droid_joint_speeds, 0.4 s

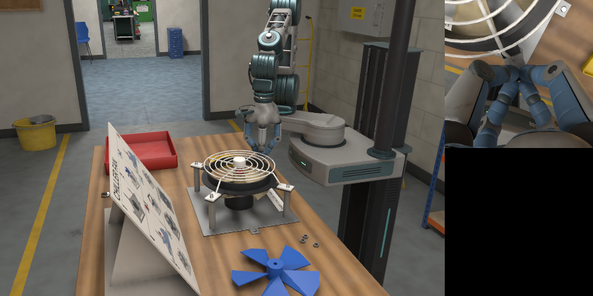R joints 45 -100 -7 133 0 54 166, 323 91 123, 0 -1 -100, -36 -93 0, 6, tips 0 -13 158, 13 0 158, 0 13 158, -13 0 158. Torso joints 597. Base. Camera 723 1159 597, -23 -90 -38, -97 25 -1

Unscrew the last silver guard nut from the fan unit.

[-0.12, 0.10, -0.08, 0.09, 0.00, -0.03, -2.05, 0.97, 0.000, 0.000, 0.000, 0.000, 0.000, 0.000, 0.000, 0.000, 0.000, 0.000, 0.000, 0.000, 0.000, 0.000, 0.000, 0.000]
